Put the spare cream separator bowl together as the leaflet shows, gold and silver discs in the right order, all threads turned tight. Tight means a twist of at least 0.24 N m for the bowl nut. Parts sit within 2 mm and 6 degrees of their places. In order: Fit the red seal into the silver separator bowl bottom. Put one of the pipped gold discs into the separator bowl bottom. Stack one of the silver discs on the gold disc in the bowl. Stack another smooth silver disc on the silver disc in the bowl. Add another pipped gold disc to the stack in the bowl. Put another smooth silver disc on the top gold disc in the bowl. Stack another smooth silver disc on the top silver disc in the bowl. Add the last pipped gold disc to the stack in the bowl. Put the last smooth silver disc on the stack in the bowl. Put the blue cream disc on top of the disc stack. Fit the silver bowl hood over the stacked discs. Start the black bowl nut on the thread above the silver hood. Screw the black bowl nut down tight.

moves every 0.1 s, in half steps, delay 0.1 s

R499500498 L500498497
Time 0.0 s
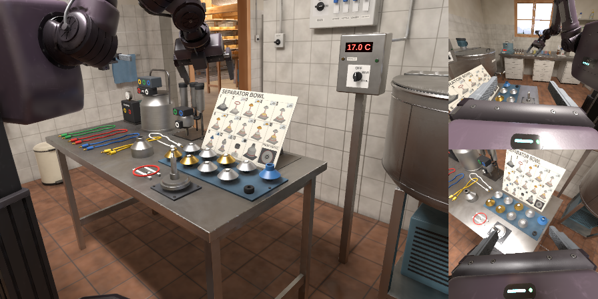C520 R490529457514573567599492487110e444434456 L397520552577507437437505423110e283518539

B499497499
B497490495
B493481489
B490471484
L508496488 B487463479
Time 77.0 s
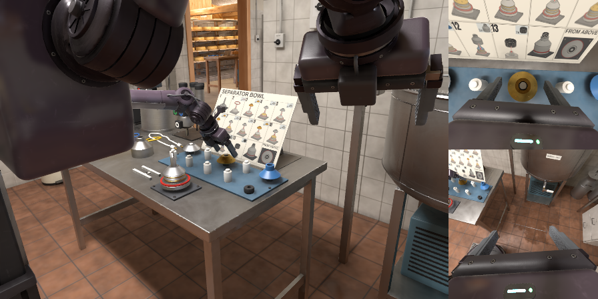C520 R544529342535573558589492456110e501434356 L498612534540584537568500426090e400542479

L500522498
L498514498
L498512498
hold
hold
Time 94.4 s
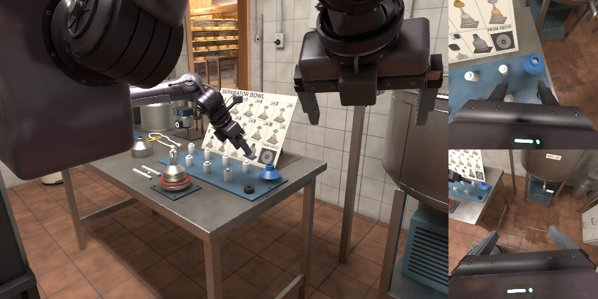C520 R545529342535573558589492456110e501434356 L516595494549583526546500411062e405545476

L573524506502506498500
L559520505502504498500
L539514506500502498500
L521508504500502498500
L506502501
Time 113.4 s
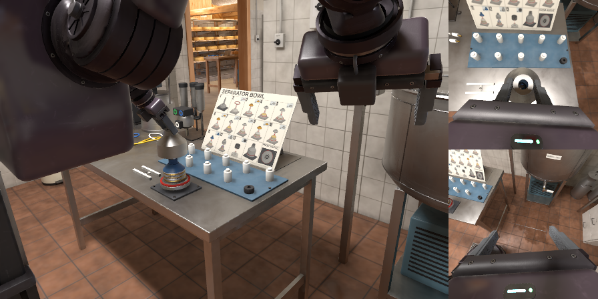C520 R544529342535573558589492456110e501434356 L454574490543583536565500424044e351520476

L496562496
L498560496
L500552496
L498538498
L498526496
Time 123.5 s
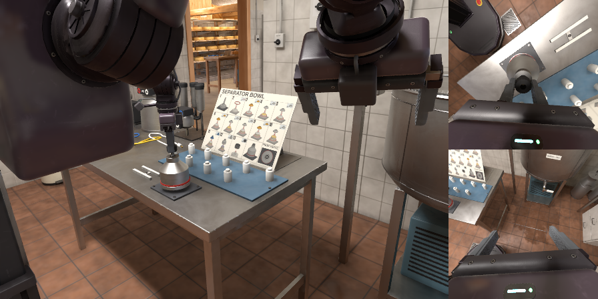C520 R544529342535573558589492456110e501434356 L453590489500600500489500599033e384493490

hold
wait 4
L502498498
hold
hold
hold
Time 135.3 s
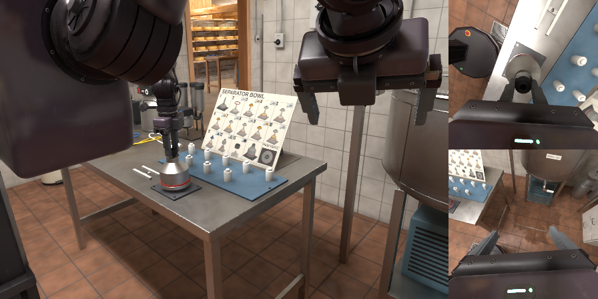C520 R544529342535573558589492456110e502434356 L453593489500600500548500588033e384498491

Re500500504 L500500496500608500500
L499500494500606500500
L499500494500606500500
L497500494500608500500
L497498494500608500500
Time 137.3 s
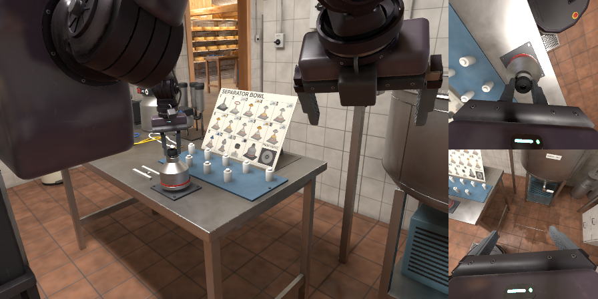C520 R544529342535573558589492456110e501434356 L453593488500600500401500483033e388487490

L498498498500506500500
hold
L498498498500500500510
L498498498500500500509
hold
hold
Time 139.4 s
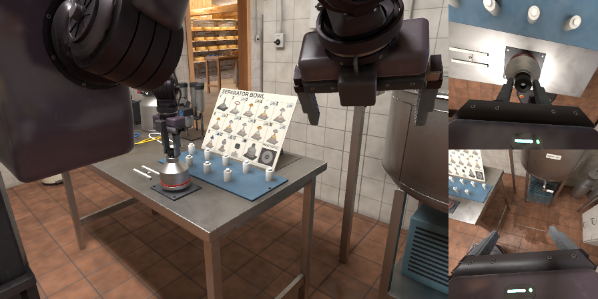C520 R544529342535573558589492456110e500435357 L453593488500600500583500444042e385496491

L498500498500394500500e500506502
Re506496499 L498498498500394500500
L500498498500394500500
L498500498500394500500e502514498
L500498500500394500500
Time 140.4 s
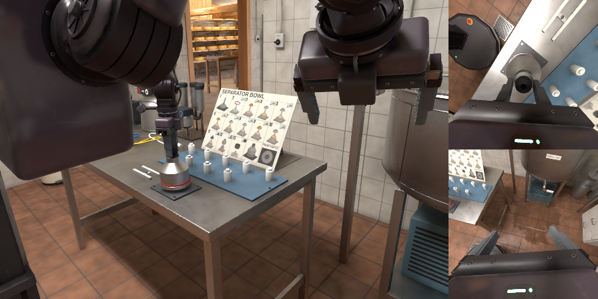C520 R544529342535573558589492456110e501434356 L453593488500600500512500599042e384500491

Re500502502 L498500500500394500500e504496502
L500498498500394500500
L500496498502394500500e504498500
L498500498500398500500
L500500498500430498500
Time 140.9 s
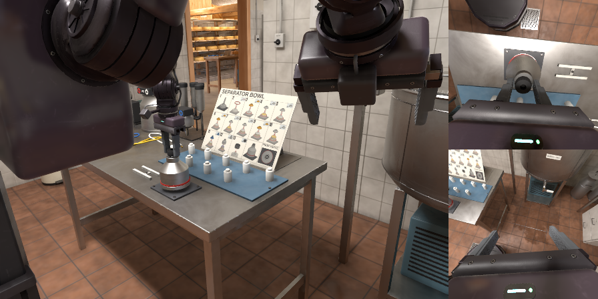C520 R544529342535573558589492456110e501434356 L453593488500600500428500570042e384500491

L498500498500472500500
hold
L500498498500502500488
L500498498
hold
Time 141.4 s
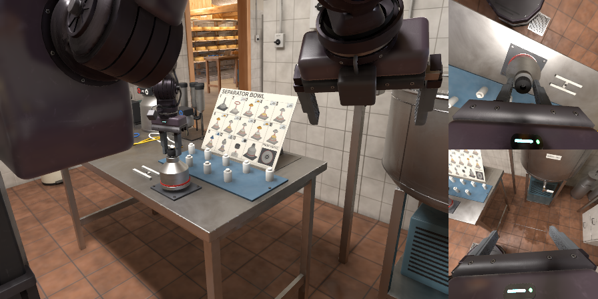C520 R544529342535573558589492456110e501434356 L453593488500600500410500544042e383501491

hold
L498498498500502500500
L498498498500536500500
L498498498500580500496
L500498498500602500500e504486502
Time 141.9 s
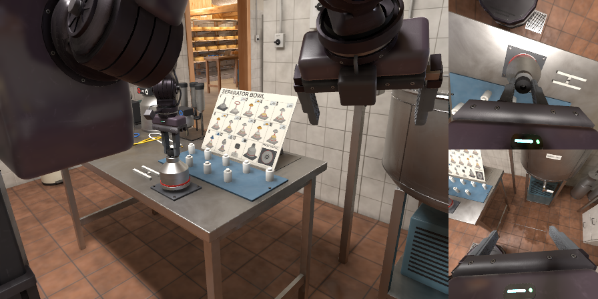C520 R544529342535573558589492456110e501434356 L453593488500600500421500562033e383501491

L500498498500606500500
L500498498500606500500
L500498498500606500500e506484501
Re504500504 L500498498500606500500
L500498496500606500500
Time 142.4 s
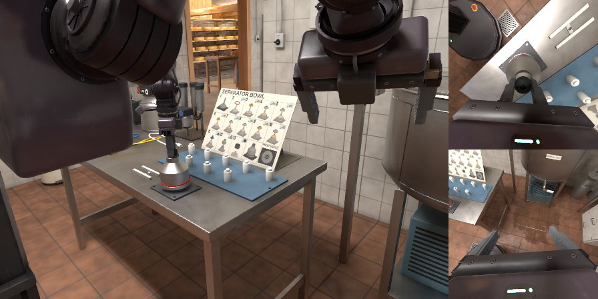C520 R544529342535573558589492456110e501433356 L453593489500600500510500599032e384498491

L500498496500608500500e508486499
L500498496500608500500
L500498496500606500500
L499498494500606502500
L499498494500606500500e512482499
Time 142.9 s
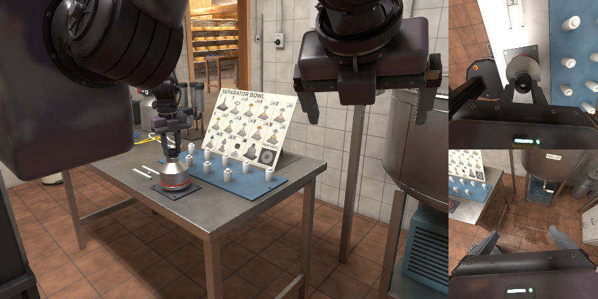C520 R544529342536573558589492456110e501434356 L453594489500600500590500543032e385495491

L497498494500606500500
L497498494500608502500
L497498494500608502500
L497498494500606500500e512484499
L497498494500606500500
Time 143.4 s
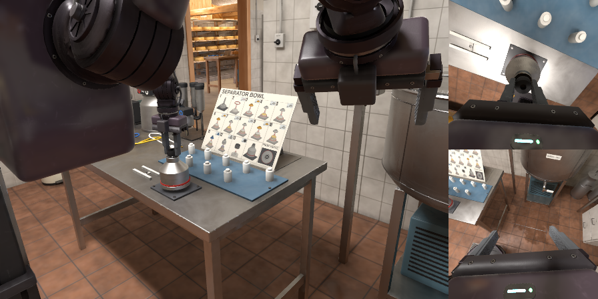C520 R544529342535573558589492456110e500435357 L453594489500600500584500445032e387491490

L495498494500608502500e504502502
L495498494500608502500
L496498496500606502500
L496498496500606502500e504504502
L496498496500606500500
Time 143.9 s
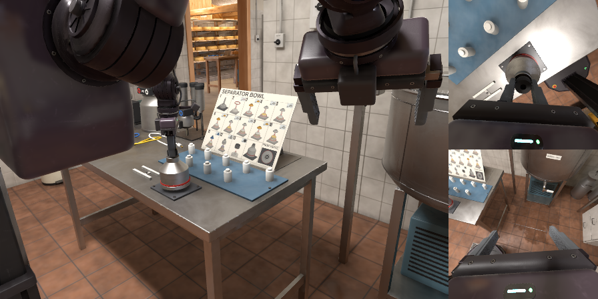C520 R544529342535573558589492456110e501434356 L453594489500600500497500400032e388489490

L496498496500606500500e502502500
L496498498500608502500
L496498498500606502500
L496498498502606500500
L496498498500604500500
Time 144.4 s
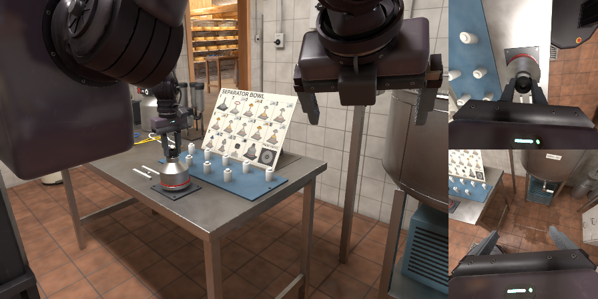C520 R544529342535573558589492456110e501434356 L453594488500600500413500450032e388489490

L496498498500570502500
L498498498500526500500
hold
hold
L498498498500500500510
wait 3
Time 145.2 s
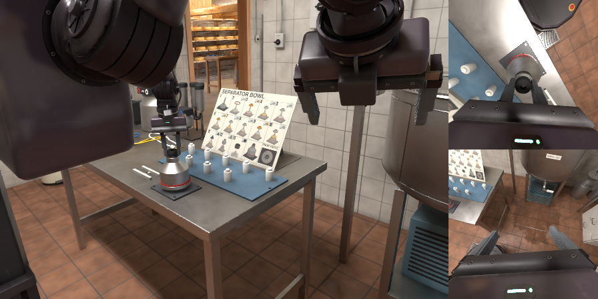C520 R544529342535573558589492456110e501434356 L453594488500600500400500490032e389487490

hold
L498498500
L498498500500484500500
L498498500500442500500
L500500498502406500500
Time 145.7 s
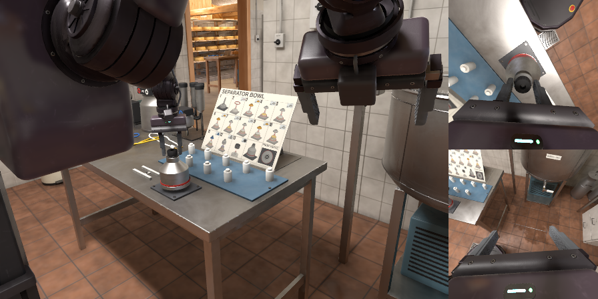C520 R544529342535573558589492456110e501434356 L453594489500600500401500488042e388487490

L500500498500394500500
L498498498500394500500
L498498498500394500500e498514502
L500498498500394500500
L500498498500394500500
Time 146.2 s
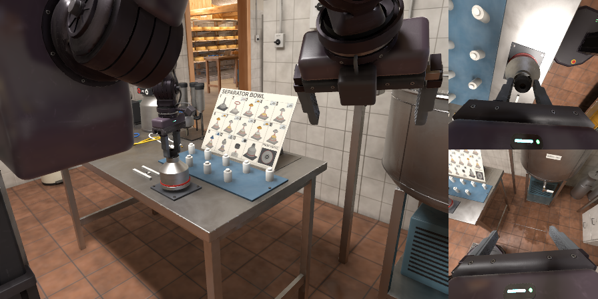C520 R544529342535573558589492456110e501434356 L453594489500600500456500410042e387492490

L498500498502394500500e500510500
L498500498502394500500
L500498498500394498500
L498498498500392498500
L498498498500392500500
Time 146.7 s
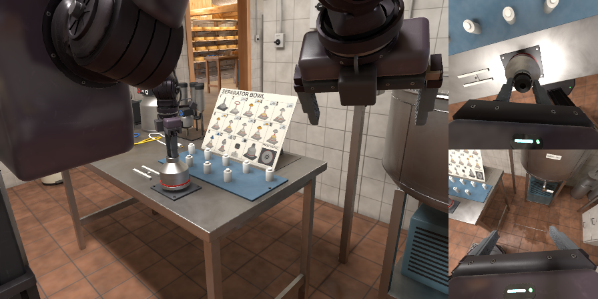C520 R544529342535573558589492456110e501434356 L453594488500600500545500411042e385496491

L498498498500394500500e506508499
L500500498500394500500
L500498498500394500500
L498498500500394500500
L498500500500394500500e502510500
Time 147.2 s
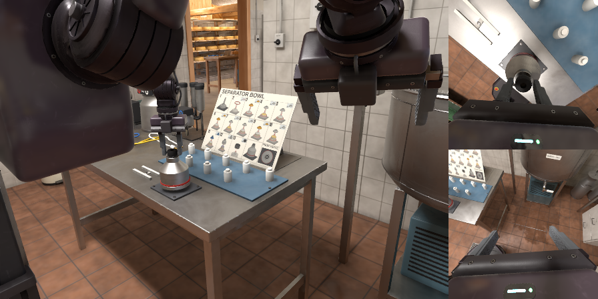C520 R544529342535573558589492456110e501434357 L453594488500600500600500502042e384499491

L498500498500394500500
L500498498500394500500
Re500502504 L500498498500394500500e506494501
L500498498500392500500
L500498498502394500500e502500502
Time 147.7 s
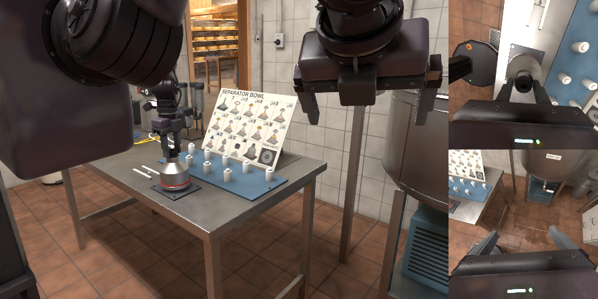C520 R544529342535573558589492456110e501434356 L453594489500600500559500581042e384501491

L498500498500394500500
Re500500504 L498498498500394500500e504496500
L498500498500394500500e504492502
L500498498500392500500
L498500498500392500500
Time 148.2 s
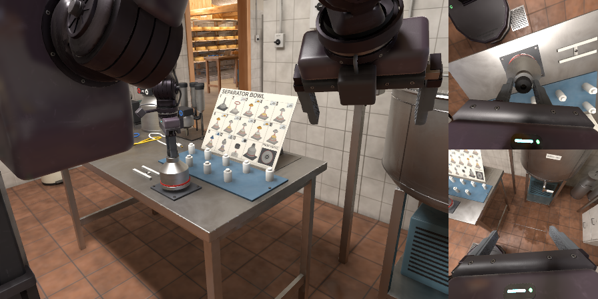C520 R544529342535573558589492456110e501434356 L453594488500600500453500588042e384500491

L498500500500410498500e498506502
L500498500500452498500
hold
hold
L498498498500502500487
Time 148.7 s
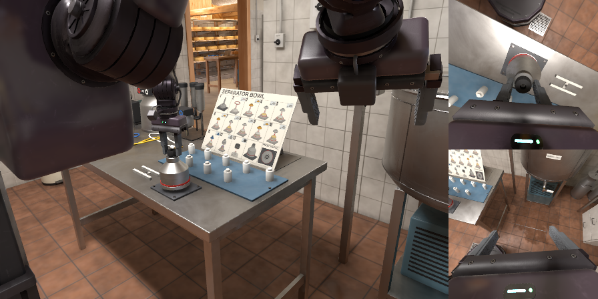C520 R544529342535573558589492456110e501434356 L453594489500600500410500543042e383502491

hold
hold
hold
hold
hold
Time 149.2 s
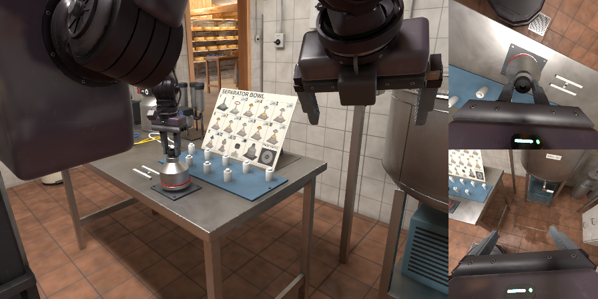C520 R544529342535573558589492456110e501434356 L453594488500600500410500544032e383502491

L498500498500516500500
L498500498500558500497
L498500498500592500500
L500500498502604500500
L500500498502606500500e508484501
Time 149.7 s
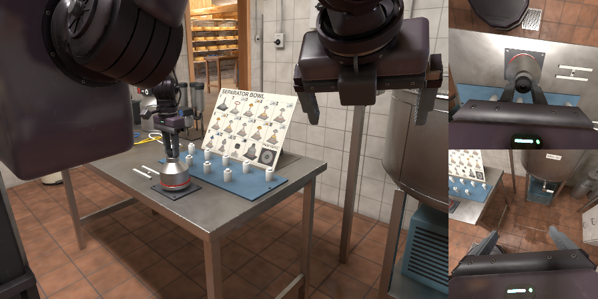C520 R544529342535573558589492456110e501434356 L453594489500600500434501575032e383501491

L500500498500608502500
L500500498500608502500
L500500496500606500500
L500500496500606500500e508486499
Re496504504 L500500496500608500500
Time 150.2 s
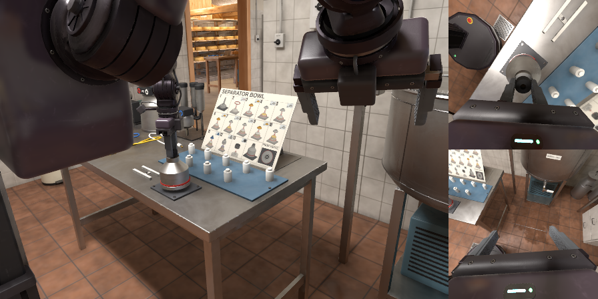C520 R544529342535573558589492456110e502434356 L453594489500600500530500596032e384498491

L500500496500606500500
L500500496500606500500
L499500494500606500500
L497500494500608500500
L497500494500608500500
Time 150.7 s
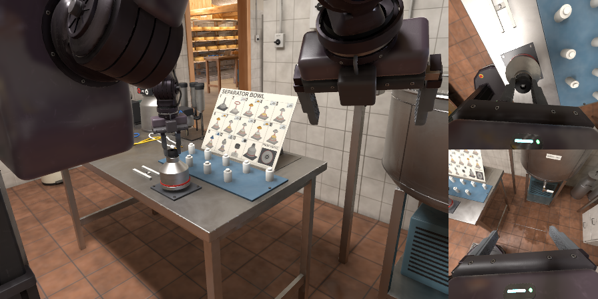C520 R544529342535573558589492456110e501434356 L453594489500600500597500525032e386494491

L497498494500606502500
L497498494500606502500e512480499
L497500494500608500500
L497500494500608500500
L495500494500606502500e506500501
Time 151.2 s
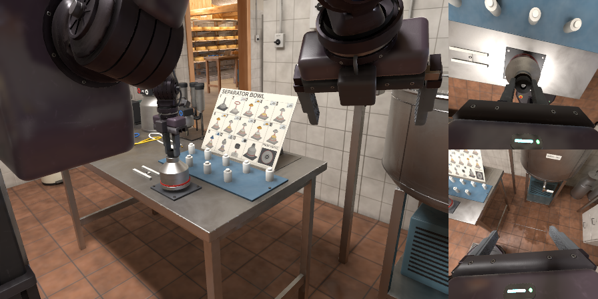C520 R544529342535573558589492456110e501434356 L453594489500600500571500430032e387490490

L496500496500606502500
L496498496500606502500
L496498496500608502500e502504500
L496498496500608502500
L496498496500606500500
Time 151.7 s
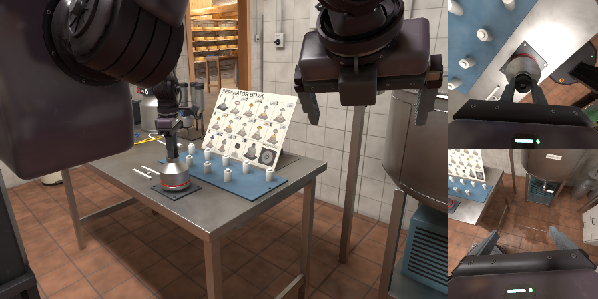C520 R545529342535573558589492456110e501434356 L453594489500600500477500403032e388490490

L496498498500606500500e500504502
L496498498500606502500
L496498498500606502500
L496498498500590500500
L498498498500548500500
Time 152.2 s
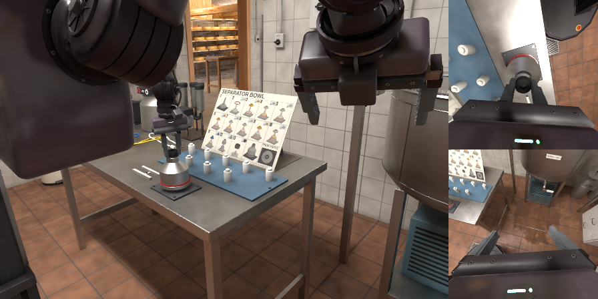C520 R544529342535573558589492456110e501434356 L453594489500600500409500459032e388489490

L498498498500514502500
hold
hold
L498498498500500500510
hold
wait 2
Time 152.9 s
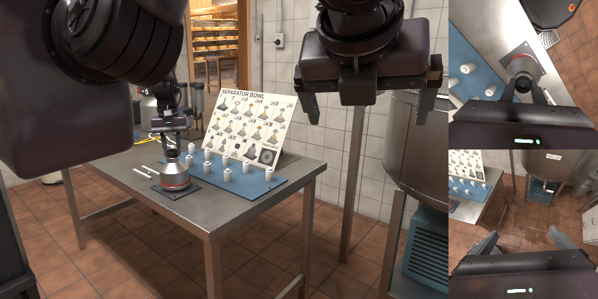C520 R544529342535573558589492456110e501434356 L453594488500600500401500490032e388489490

hold
hold
L498500500500482500500
L498500500500440500500
L498498498502406500500
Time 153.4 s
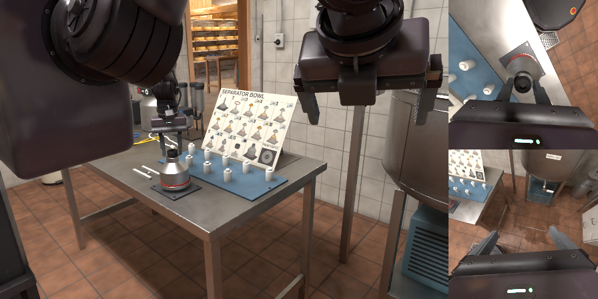C520 R544529342535573558589492456110e501434356 L453594489500600500401500484042e388489490

L500498498502396500500e500512502
L500500498500394500500
L500500498500394498500
L498498498500394500500
L498498498500394500500e502506500
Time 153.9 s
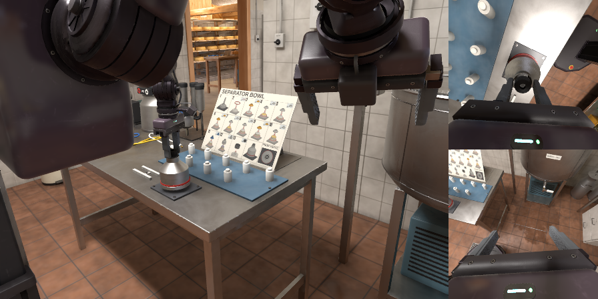C520 R544529342535573558589492456110e502434356 L453594488500600500466500406042e386493491

L498500498500394500500
L498498498500394500500
L498498498500392500500
L500498500502394500500
L500498498502394500500
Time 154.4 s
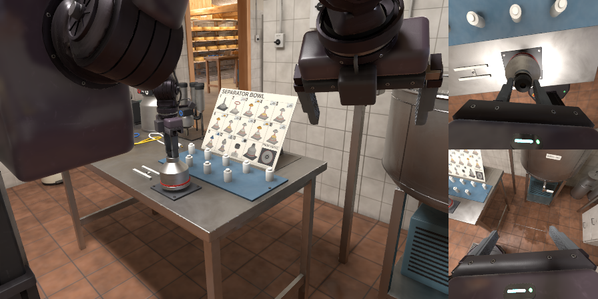C520 R544529342535573558589492456110e501434357 L453594488500600500563500422042e385497491

L500500498500394498500e498508500
L498500498500394500500
L498500498500394500500
L500498498500394500500
L498498500500392500500e500510502
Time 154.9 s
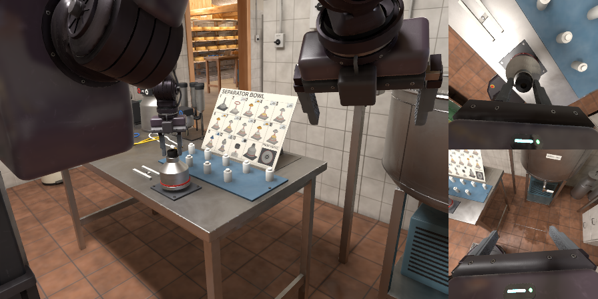C520 R544529342535573558589492456110e501434356 L453594488500600500600500503042e384500491

L498498500500392500500
L500498498500394500500e502498502
L500500498500394500500e506490499
L500498498502394500500
L498498498500394500500
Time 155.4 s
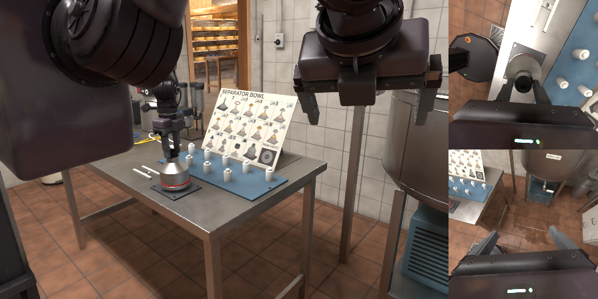C520 R544529342535573558589492456110e501434356 L453594489500600500549500587042e384501491

L498500498500394500500e502498502
L498500498500410500500e506486501
L500498498500452500500
hold
hold
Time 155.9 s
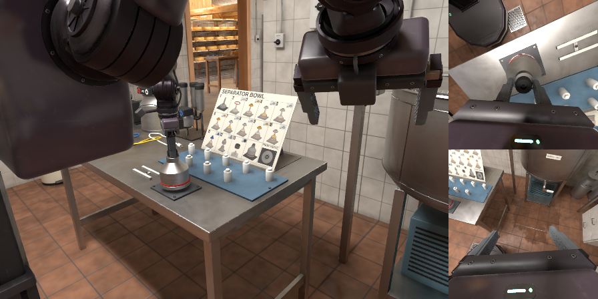C520 R544529342535573558589492456110e501434356 L453594488500600500470500595042e384500491

L498498498500500500485
hold
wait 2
L500498498
hold
L500498498500518498493
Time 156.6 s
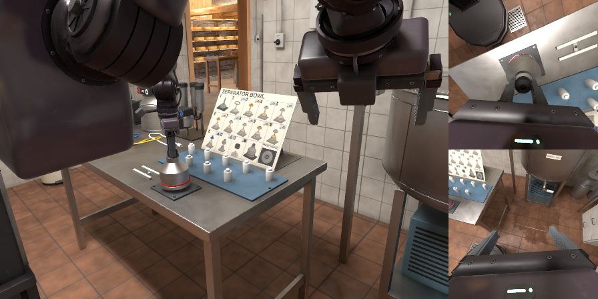C520 R544529342535573558589492456110e501434356 L453594489500600500469500595032e384500491

L500498498500558500500
L500498498500590500500
L500498496500602500504e504486502
Re498502502 L500498496500604500500
L500498496500604500500
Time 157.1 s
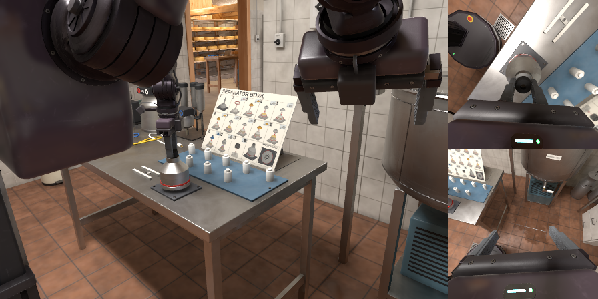C520 R544529342535573558589492456110e502433356 L453594489500600500527500596032e384499491

L500498496500604500500e508486499
Re498500504 L499498494500604500500
L499498494500604500500
L499498494500604500500
L497498494500604500500
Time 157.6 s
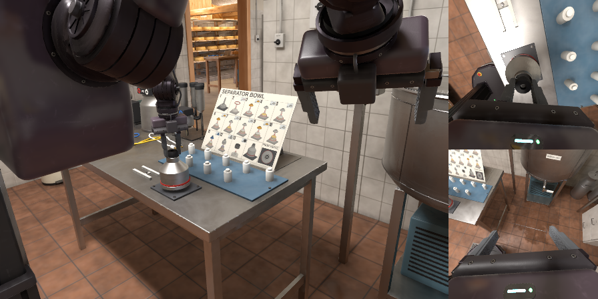C520 R544529342536573558589492456110e501434356 L453594489500600500596500530032e386495491

L497498494500604502500
L497498494500586502500
L497498494500546500500
hold
hold
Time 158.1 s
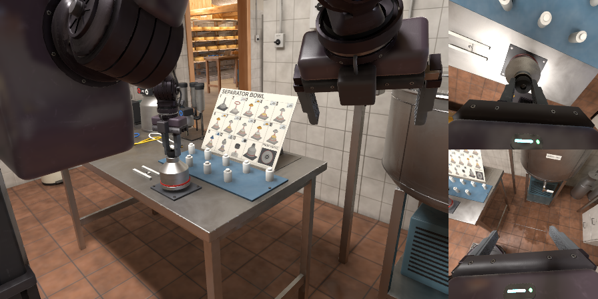C520 R544529342535573558589492456110e501434356 L453594489500600500589500454032e386493491

L495498494500522502500
L495498494500546502500e512486499
L495498494500554502500
L495498494500554502500
L495498494500552502500
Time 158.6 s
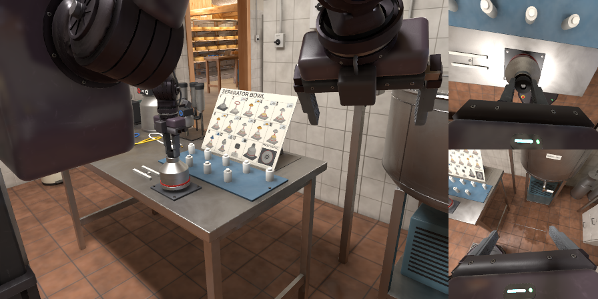C520 R544529342535573558589492456110e501434356 L453594489500600500575500433032e387491490

L495498494500552502500
L495498494500554502500
L495498494500554502500
L496498496500554502500e502506502
L496498496500554502500
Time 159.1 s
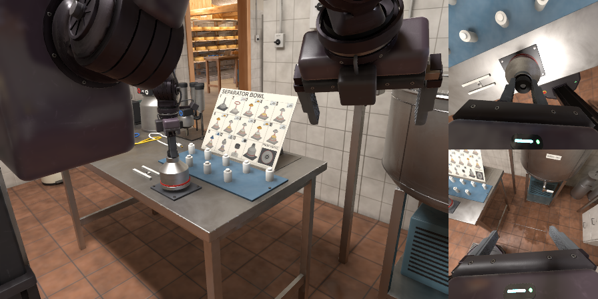C520 R544529342535573558589492456110e501434356 L454594489500600500527500404032e388490490

L496498496500552500500
L496498496502554500500
L496498496502554502500
L496498496500552502500e500508502
L496498496500552500500
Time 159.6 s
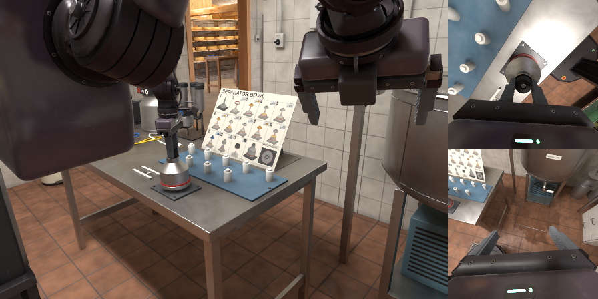C520 R544529342535573558589492456110e501434356 L453594489500600500476500403032e388490490

L496498498500554500500
L496498498500554500500
L496498498500554500500
L496498498500554500500
L496498498500550500500
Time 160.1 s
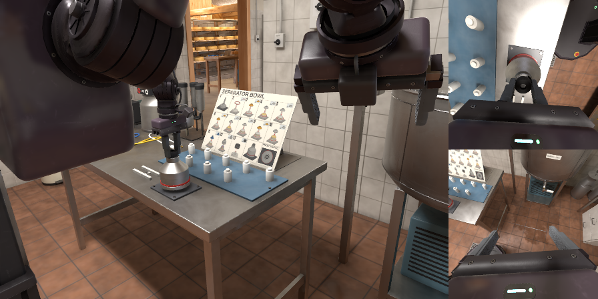C520 R544529342535573558589492456110e501434356 L453594489500600500431500428032e388490490

L496498498500530500500
hold
hold
L496496498500500500510
hold
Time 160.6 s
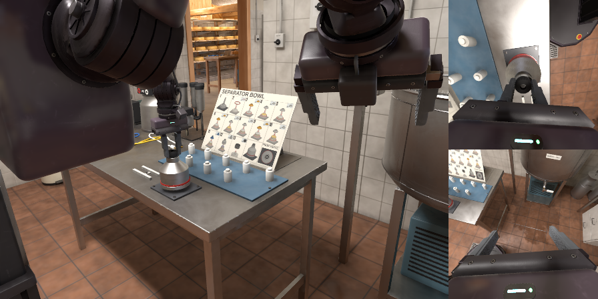C520 R545529342535573558589492456110e501434356 L453594488500600500416500446032e388489490

hold
hold
L498498498500490500500
L500500500500454500500
L500500500500416500500e502510502
